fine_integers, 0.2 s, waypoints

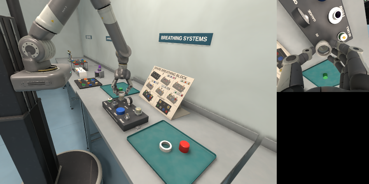R 487 80 118, -5 1 -100, -97 25 5, 50, tips 0 -35 175, 30 28 177, 0 38 179, -30 29 177. Base. Camera 355 -786 487, 26 88 -39, 96 -27 4
48720,8026,11800,19027,-24592,-653,5025,0,-3515,17538,3034,2836,17699,0,3840,17850,-3034,2857,17698,0,0,0

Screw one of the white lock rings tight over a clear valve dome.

48801,8155,10789,19042,-24603,-625,3545,0,-2679,17287,3034,2913,17656,0,2642,17647,-3034,2868,17673,-1,0,0
